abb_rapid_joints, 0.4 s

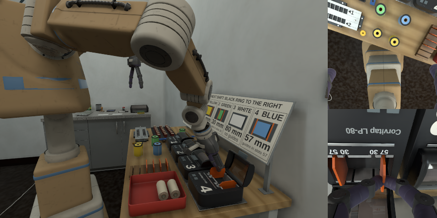R joints 76 59 -107 90 -40 -23 46, 468 -441 74, 43 -7 -90, 35 93 9, 0, tips 0 -6 145, 0 7 146. L joints 132 -12 -108 80 -70 45 -87, 347 -4 363, 0 0 -100, 0 -100 0, 126, tips 0 75 146, 0 -74 147. Torso joints 607. Base. Camera 46 -743 367, 54 83 -16, 84 -55 -1
T_ROB_R: MoveAbsJ [76.2,59.0,-106.6,90.3,-39.7,-23.4,46.5], vmax, fine, tool0;
T_ROB_R: g_MoveTo 0.0;
T_ROB_R: Set_thumb [0.0,-5.6,144.7];
T_ROB_R: Set_index [0.0,7.1,146.0];
T_ROB_L: MoveAbsJ [131.8,-12.4,-108.3,79.5,-69.6,44.6,-86.5], vmax, fine, tool0;
T_ROB_L: g_MoveTo 126.1;
T_ROB_L: Set_thumb [0.0,74.6,146.0];
T_ROB_L: Set_index [0.0,-74.0,146.6];
Set_torso [607.4];
Set_base [0.0,0.0,0.0];

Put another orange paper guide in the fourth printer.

T_ROB_R: MoveAbsJ [74.6,58.2,-106.9,88.9,-37.7,-23.5,45.7], vmax, fine, tool0;
T_ROB_R: Set_thumb [0.0,6.4,138.7];
T_ROB_R: Set_index [0.0,-13.9,135.0];
